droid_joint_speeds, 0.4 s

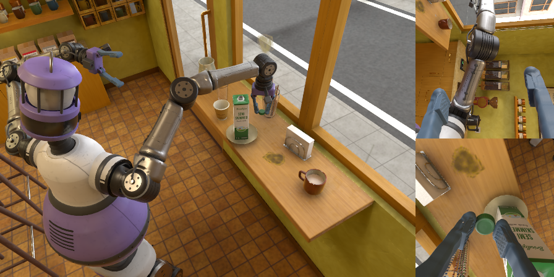R joints 116 -1 115 51 55 89 -57, 591 -488 229, 0 0 -100, -22 98 0, 25. L joints 119 44 -81 114 -27 30 -109, 349 -24 485, -3 -98 -17, 18 -18 97, 100. Torso joints 315. Camera -317 -719 1013, 62 34 -71, 41 -91 -9

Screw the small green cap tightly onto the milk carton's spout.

[0.14, -0.01, 0.13, -0.26, -0.16, 0.20, -1.20, 0.80, 0.00, 0.00, 0.00, 0.00, 0.00, 0.00, 0.00, 0.00, 0.000]
